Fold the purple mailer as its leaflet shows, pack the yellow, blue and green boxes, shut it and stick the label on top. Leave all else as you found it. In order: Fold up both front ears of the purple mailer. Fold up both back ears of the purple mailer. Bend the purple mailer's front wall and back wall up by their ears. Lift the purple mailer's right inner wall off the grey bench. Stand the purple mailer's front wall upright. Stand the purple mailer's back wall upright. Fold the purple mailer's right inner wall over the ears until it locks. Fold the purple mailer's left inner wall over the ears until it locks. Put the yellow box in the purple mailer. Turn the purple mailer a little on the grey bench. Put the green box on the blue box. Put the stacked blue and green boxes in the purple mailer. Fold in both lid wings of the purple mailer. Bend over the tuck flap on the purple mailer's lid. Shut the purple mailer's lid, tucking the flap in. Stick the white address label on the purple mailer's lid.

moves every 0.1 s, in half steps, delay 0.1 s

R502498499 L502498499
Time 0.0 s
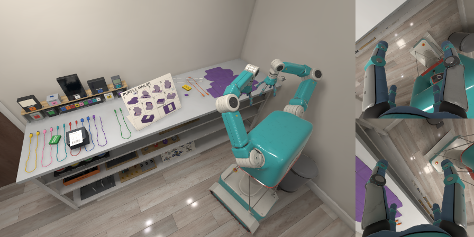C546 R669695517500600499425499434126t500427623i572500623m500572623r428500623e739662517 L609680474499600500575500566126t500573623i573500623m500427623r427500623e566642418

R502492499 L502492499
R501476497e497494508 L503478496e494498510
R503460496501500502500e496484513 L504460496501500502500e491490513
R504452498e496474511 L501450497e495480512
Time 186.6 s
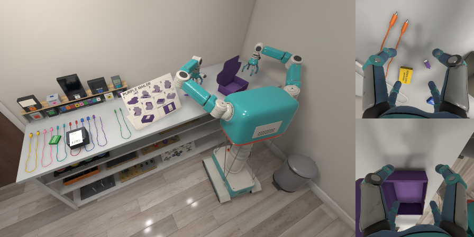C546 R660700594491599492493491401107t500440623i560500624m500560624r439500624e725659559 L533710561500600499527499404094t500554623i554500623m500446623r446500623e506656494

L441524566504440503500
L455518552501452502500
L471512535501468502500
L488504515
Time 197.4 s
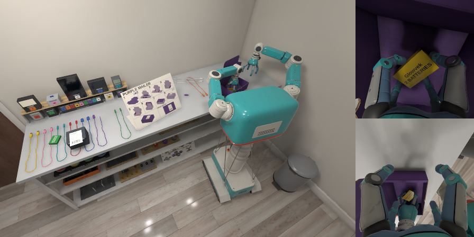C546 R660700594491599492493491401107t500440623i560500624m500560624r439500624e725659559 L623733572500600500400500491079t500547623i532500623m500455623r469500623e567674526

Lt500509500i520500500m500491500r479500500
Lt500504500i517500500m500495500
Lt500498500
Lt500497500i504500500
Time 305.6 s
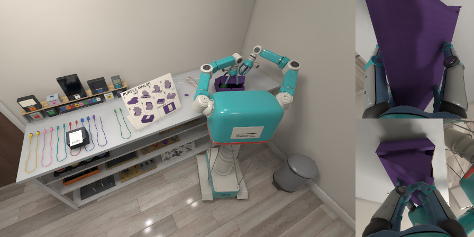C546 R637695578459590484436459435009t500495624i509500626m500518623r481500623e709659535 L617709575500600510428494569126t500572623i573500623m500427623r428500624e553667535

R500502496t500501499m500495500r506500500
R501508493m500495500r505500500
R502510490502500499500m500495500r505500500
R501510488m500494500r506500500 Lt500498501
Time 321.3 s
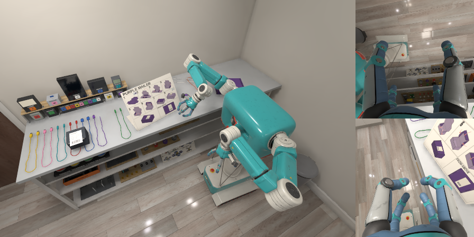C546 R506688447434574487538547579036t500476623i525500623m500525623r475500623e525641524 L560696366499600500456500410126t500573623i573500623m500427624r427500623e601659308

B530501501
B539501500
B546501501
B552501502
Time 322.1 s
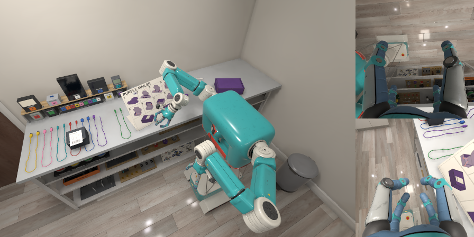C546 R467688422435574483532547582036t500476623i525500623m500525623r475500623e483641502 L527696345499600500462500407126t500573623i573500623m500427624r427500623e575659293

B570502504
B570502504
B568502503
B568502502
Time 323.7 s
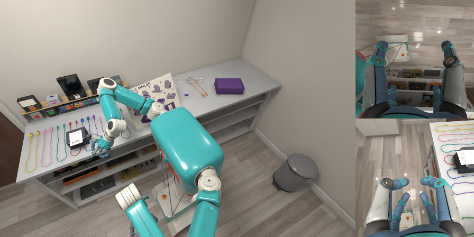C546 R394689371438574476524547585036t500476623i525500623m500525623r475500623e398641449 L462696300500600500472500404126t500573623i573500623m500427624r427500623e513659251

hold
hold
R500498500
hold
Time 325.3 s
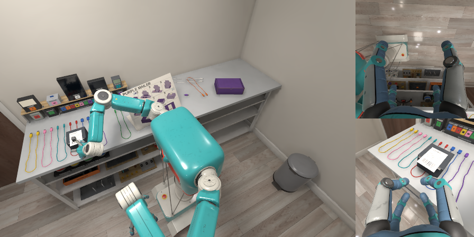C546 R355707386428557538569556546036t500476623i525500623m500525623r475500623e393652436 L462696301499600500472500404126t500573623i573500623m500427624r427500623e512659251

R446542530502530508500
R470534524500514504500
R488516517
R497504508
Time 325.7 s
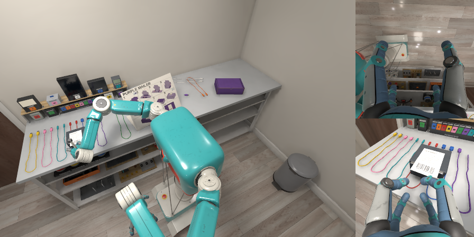C546 R344716392434553553573560532036t500476623i525500623m500525623r475500623e391660430 L462696301500600500472500404126t500573623i573500623m500427624r427500623e513659251

hold
hold
hold
R496502511
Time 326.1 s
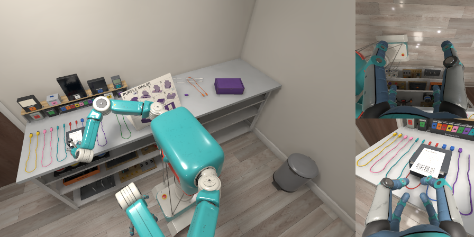C546 R344716393433553553573560533036t500476623i525500623m500525623r475500623e391660431 L462696301500600500472500404126t500573623i573500623m500427624r427500623e513659251

R489508523
R484512535
R481510539
R481504539500502500500
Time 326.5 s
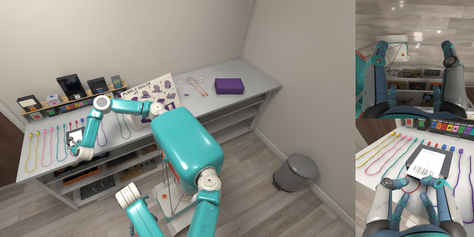C546 R341719398433553552573560533036t500476623i525500623m500525623r475500623e390661435 L462696301500600500472500404126t500573623i573500623m500427624r427500623e512659251

R484500535
R489498526
R495498516
R499498507
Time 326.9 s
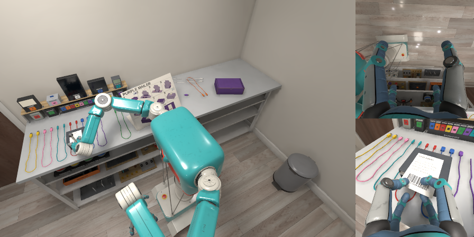C546 R337719405434553553573560532036t500476623i525500623m500525623r475500623e390661440 L462696301500600500472500404126t500573623i573500623m500427624r427500623e512659251

hold
R501496502
hold
hold
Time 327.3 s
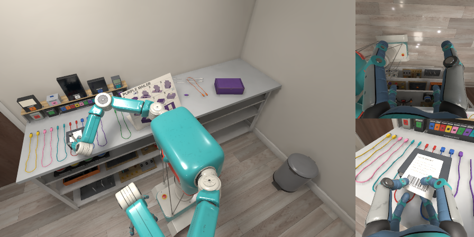C546 R337719406434553553574560532036t500476623i525500623m500525623r475500623e390661441 L462696301500600500472500404126t500573623i573500623m500427624r427500623e512659251

hold
hold
R500496500
hold
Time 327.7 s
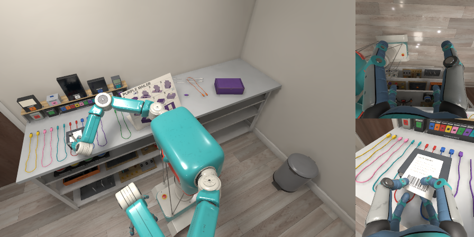C546 R337719406434553553574560532036t500476623i525500623m500525623r475500623e390661441 L462696301500600500472500404126t500573623i573500623m500427624r427500623e512659251

hold
hold
Rt500504501i494500500m500495500r505500500
hold
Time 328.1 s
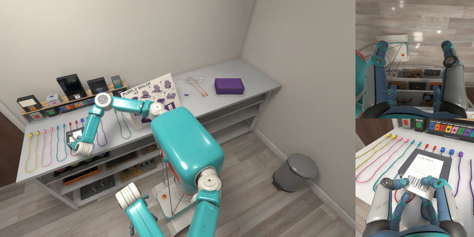C546 R337719405434553553574560532036t500476623i525500623m500525623r475500623e390661441 L462696301500600500472500404126t500573623i573500623m500427624r427500623e512659251

Rt500504500i494500500m500495500
Rt500506500i494500500m500495500r505500500
Rt500506500i494500500m500495500r505500500
Ri494500500m500495500r505500500
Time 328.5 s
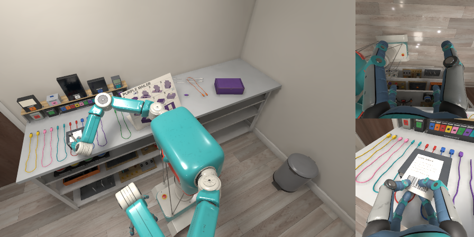C546 R337719405434553553574560532024t500481623i518500624m500519623r481500623e390661441 L462696301500600500472500404126t500573623i573500623m500427624r427500623e512659251

Rt500506500i494500500m500495500r505500500
Rt500506500i494500500m500494500r505500500
Rt500506500i498500499m500494500r505500500
Rt500506500m500494500r505500500
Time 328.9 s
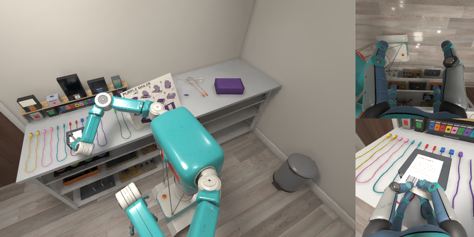C546 R337719405434553553573560532012t500488624i513500625m500514624r486500623e390661441 L462696301500600500472500404126t500573623i573500623m500427624r427500623e512659251

Rt500501500m500494500r506500500
Rt500500499m500494499
Rm500498499r506500499
Rt500511495i489500495m500488493r511500494
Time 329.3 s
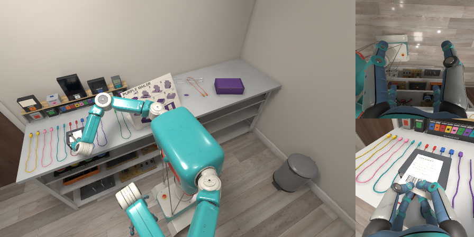C546 R337719405434553553573560532007t500489624i512500623m500509624r490500624e390661441 L462696301500600500472500404126t500573623i573500623m500427624r427500623e512659251

Rt500524485i471500480m500471477r528500477
Rt500533473i460500461m500460458r539500458
Rt500534469i459500456m500459452r540500453
R503506501i461500457m500460453
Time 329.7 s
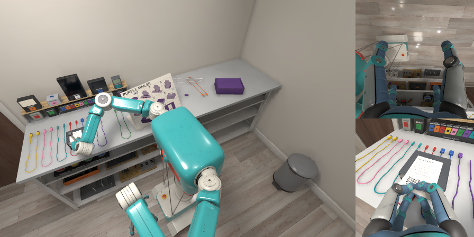C546 R337718405433552553573561532001t500492623i509500622m500507622r494500622e390661441 L462696301499600500472500404126t500573623i573500623m500427624r427500623e512659251

Ri462500458m500461454r538500456
hold
hold
hold
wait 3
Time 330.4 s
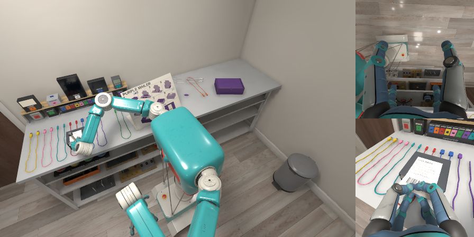C546 R337718405433551554572561532001t500492623i508500621m500506622r494500622e390661441 L462696301499600500472500404126t500573623i573500623m500427624r427500623e512659251

hold
hold
hold
R504504500
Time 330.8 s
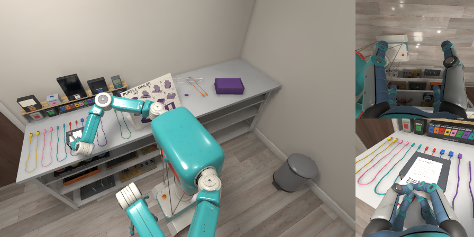C546 R337718405433551554572561532001t500492623i508500621m500506622r494500622e390661441 L462696301499600500472500404126t500573623i573500623m500427624r427500623e512659251

R504496503
R504486503
R504478503i464500460r537500457
R504468503
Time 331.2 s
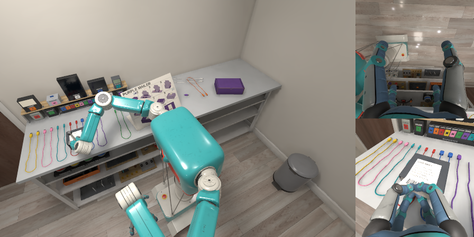C546 R336716406433552554573561532000t500494622i506500620m500506622r495500621e391660442 L462696301500600500472500404126t500573623i573500623m500427624r427500623e512659251

R502456504i466500462
R501450506t500530473i465500462
R497444508t500526478i469500470m500464464r533500467
R497444508t500523483i474500477m500468471r529500474e512470514
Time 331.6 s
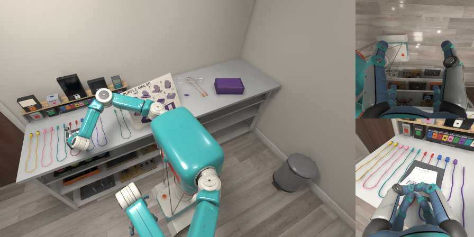C546 R336707407434553553573560532000t500494622i506500620m500506622r495500621e392656444 L462696301500600500472500404126t500573623i573500623m500427624r427500623e512659251

R497446508
R499454507m500468470
R500470504
R501482502
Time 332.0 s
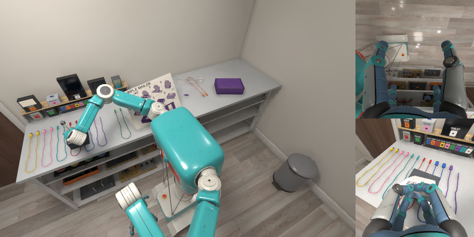C546 R335697408434553553574560532000t500494622i506500621m500506622r495500621e394650447 L462696301500600500472500404126t500573623i573500623m500427624r427500623e512659251

R501492502
hold
hold
hold
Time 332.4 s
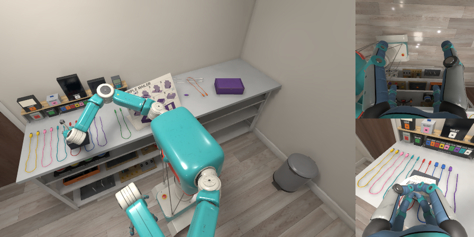C546 R335695408434553553574560532000t500494622i506500621m500506622r495500621e394650447 L462696301500600500472500404126t500573623i573500623m500427624r427500623e512659251

hold
R519494488500488500500
R539490476499476498500
R559486461499466498500i474501478m499467470
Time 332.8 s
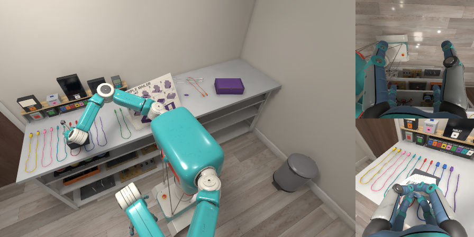C546 R338695406431553549572559537000t500494622i506500621m500506622r495500621e394649448 L462696301500600500472500404126t500573623i573500623m500427624r427500623e512659251

R571486450500456496500i474501478m499467470
R577484448500452496500t499523482i474501478m499467470
R578484450500450496500t499525480i472501476m499466467r531501471e514478520
R578484447500450496500t499524481i473501477m499466468r530501472e514478515
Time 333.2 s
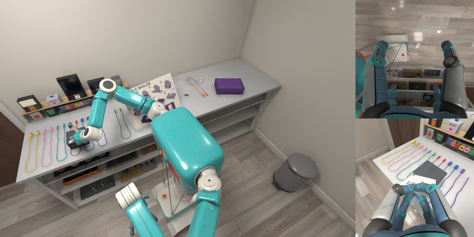C546 R353692395420555523557558558000t500494622i506500621m500506622r495500621e397646453 L462696301500600500472500404126t500573623i573500623m500427624r427500623e512659251

R578484447500452496500t499525480i472501476m499466467r531501471e512482510
R577484448500452496500t499524481i473501477m499466468r530501472e510486511
R577484448500450496500t499525480i473501476m499466466r531501471e509486509
R577484448500450496500t499523482i474501478m498467469r529501474
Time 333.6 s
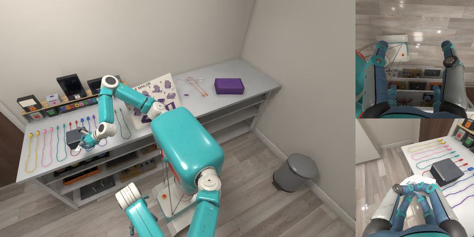C546 R370690382419558492533556576000t500494622i506500621m500506622r495500621e400641455 L462696301500600500472500404126t500573623i573500623m500427624r427500623e512659251

R576484446499452494500t499525480i473501476m498466466r531501471
R572484448500452496500t499523482i474501479m498467469r529501474
R568486452500454496500t499523482i474501479m498467469r529501474
R553488464500466496500t499523482i474501479m498467469r529501474
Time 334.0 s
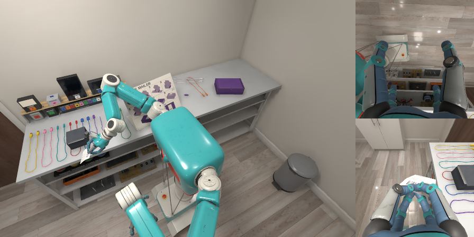C546 R387687369429561463504555583000t500494622i506500621m500506622r495500621e401639456 L462696301500600500472500404126t500573623i573500623m500427624r427500623e512658251

R533492477499480498500t499523482i474501479m498467469r529501474e505490497
R516494487500490500500t499523482i474501479m498467469r529501474e503492501
R505496497500496500500t499523482i474502479m498467469r529501474
Rt499523482i474502479m498467469r529501474
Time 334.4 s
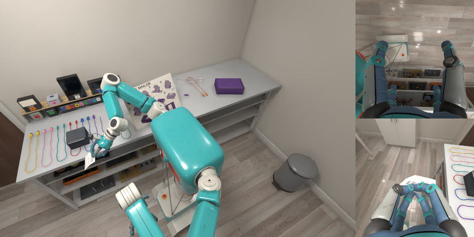C546 R393685365436562454494556583000t500494622i506500621m500506622r495500621e402638456 L462696301500600500472500404126t500573623i573500623m500427624r427500623e512659251

Rt499523482i475502479m498467469r529502474
Rt499523482i475502479m498467469r529502474
Rt499523482i475502479m498467469r529502474
R499498503t499523482i475502479m498467469r529502474
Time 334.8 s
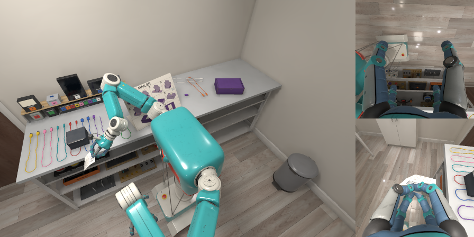C546 R393686365436562454493556583000t500494622i506500621m500506622r495500621e402638456 L462696301500600500472500404126t500573623i573500623m500427624r427500623e512659251

Rt499523482i475502479m498467469r529502474
R501498502t499523482i475502479m498467468r529502474
Rt499523482i475502479m498467468r529502473
Rt499523482i475502479m498467468r529502473
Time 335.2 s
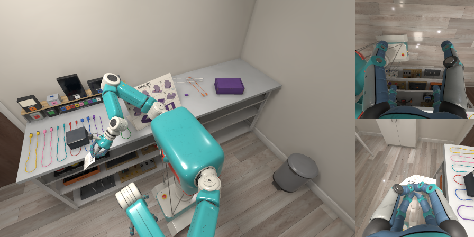C546 R393686365436562454494556583000t500494622i506500621m500506622r495500621e401638456 L462696301500600500472500404126t500573623i573500623m500427624r427500623e512659251

Rt499523482i475502479m498467468r529502473
Rt499523482i475502479m498467468r529502473 B498500499
Rt499523482i475502480m498467468r529502474 B493500496
R504496503t499523482i475502480m498467468r529502473 B486500492
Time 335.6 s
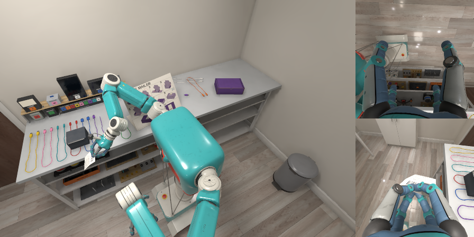C546 R393686365436562454494556583000t500494622i506500621m500506622r495500621e402638456 L462696301500600500472500404126t500573623i573500623m500427624r427500623e513659251

Rt499523482i475502480m498467468r529502473 B478500487
Rt499523482i475502480m497466467r529502473 B471500483
Rt499523482i475502480m497466467r529502473 B464500479
Rt499523482i475502480m497466467r529502473 B458499475
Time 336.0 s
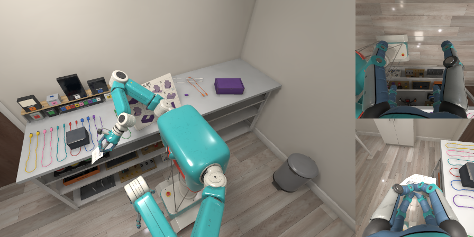C546 R402686375435562456496556583000t500494622i506500621m500506622r495500621e412638464 L469696308500600500469500405126t500573623i573500623m500427624r427500623e517658256

Rt499523482i475502480m497466467r530502473 B452499471
R504496503t499523482i476502480m497466467r530502473 B446499465
Rt499523482i476502480m497466467r530502473 L501498502 B441499460
Rt499523482i476502480m497466467r530502473 B438499456
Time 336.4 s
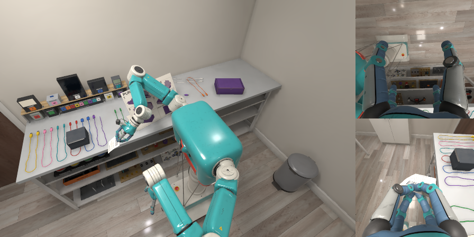C546 R421686392432562460502556583000t500494622i506500621m500506622r495500621e436638480 L484696321500600500463500407126t500573623i573500623m500427624r427500623e528659265

R501498502t499523482i476502480m497466466r530502472 B434500450
Rt499523482i476502480m497466466r530502472 B433499448
Rt499523482i476502480m497466466r530502472 B431500445
Rt499523482i476502480m497466466r530502472 L500498500 B430500441
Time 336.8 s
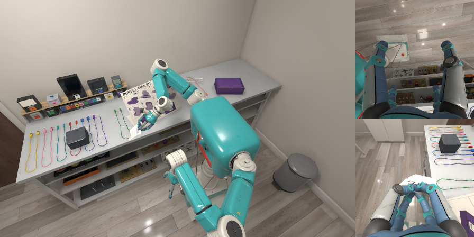C546 R448686414429562466509556583000t500494622i506500621m500506622r495500621e469638499 L504696337500600500455500411126t500573623i573500623m500427624r427500623e543659278

Rt499523482i476502480m497466466r530502472 B431500443
Rt499523482i476502481m497466466r530502472 B430500441
Rt499523482i476502481m497466466r530502472 B433500443
Rt498523482i476503481m497466466r530502472 L500498500 B435500443
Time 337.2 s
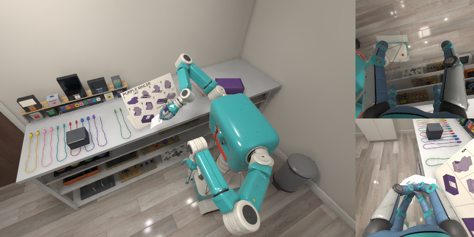C546 R479686436425562475518556581000t500494622i506500621m500506622r495500621e509638518 L526696354500600500445500417126t500573623i573500623m500427624r427500623e557659290

Rt498523482i476503481m497466466r530502472 B440499447
Rt498523482i476503481m497466466r530502472 B443499447
Rt498523482i476503481m497466465r530502472 B449499450
Rt498523482i476503481m497466465r530502472 B454499451
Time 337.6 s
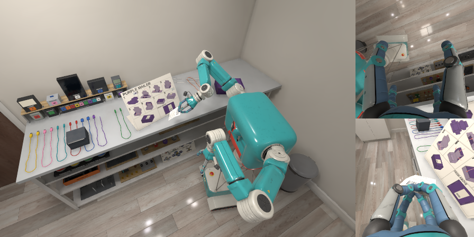C546 R507686451423561482526556579000t500494622i506500621m500506622r495500621e546638531 L546696365499600500437500422126t500573623i573500623m500427624r427500623e572659299

Rt498523482i477503481m497466465r530502472 B461499455
Rt498523482i477503481m497466465r530502472 B467498459
Rt498523482i477503481m497466465r530502472 B474498463
Rt498523482i477503482m497466465r530502472 B481498465
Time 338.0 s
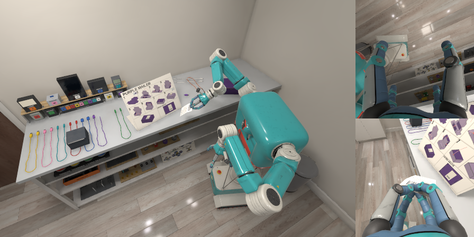C546 R525686460422562486530556577000t500494622i506500621m500506622r495500621e571638538 L559696372500600500433500426126t500573623i573500623m500427624r427500623e582659305

R500498500t498523482i477503482m497466465r530502472 B489497472
Rt498523482i477503482m497466465r530502472
Rt498523482i477503482m497466465r530502472 L499500498
R499498498t498523482i477503482m497466465r530502472 L501498497
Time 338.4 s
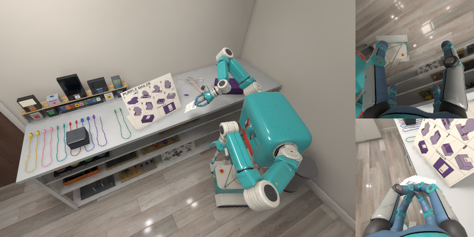C546 R531686466422561490535556576000t500494622i506500621m500506622r495500621e583638542 L560696377500600500429500430126t500573623i573500623m500427624r427500623e580659308

Rt498523482i477503482m497466465r530502472
Rt498523482i477503482m497465464r530502471
Rt498523482i477503482m497465464r530503471
Rt498523482i477503482m497465464r530503471
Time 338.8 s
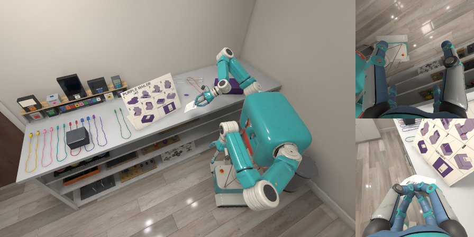C546 R531686466422561491535556575000t500494622i506500621m500506622r495500621e584638542 L560696376499600500429500430126t500573623i573500623m500427624r427500623e580659308

Rt498523482i477503482m497465464r530503471
Rt498523482i477503482m497465464r530503471
Rt498523482i477503482m497465464r530503471
Rt498523482i478503482m497465464r530503471 B500500499
